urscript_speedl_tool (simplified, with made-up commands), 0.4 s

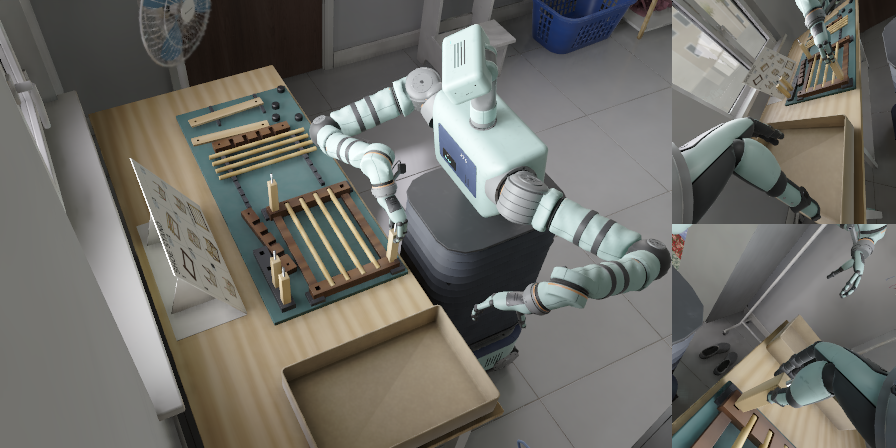R 174 1328 1091, -1 100 -4, 45 -4 -89, 17, tips 12 28 106, 18 58 108, 3 57 109. L 370 1208 755, 0 100 0, 96 0 -26, 81, tips 13 10 103, 18 -89 104, 3 -90 105. Base. Camera 1489, 1 76 64, 100 -1 0

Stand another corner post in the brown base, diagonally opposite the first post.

right: speedl(in_tool([0.002, -0.002, 0.037, 0.00, 0.00, 0.00]), a=5)
right: rq_move(249)
right: set_thumb([0.000, 0.000, 0.000])
right: set_index([0.000, 0.000, 0.000])
right: set_middle([0.000, 0.000, 0.000])
left: speedl(in_tool([0.000, 0.000, 0.000, 0.00, 0.00, 0.00]), a=5)
left: rq_move(0)
left: set_thumb([0.000, 0.000, 0.000])
left: set_index([0.000, 0.000, 0.000])
left: set_middle([0.000, 0.000, 0.000])
set_base([0.000, 0.000, 0.000])
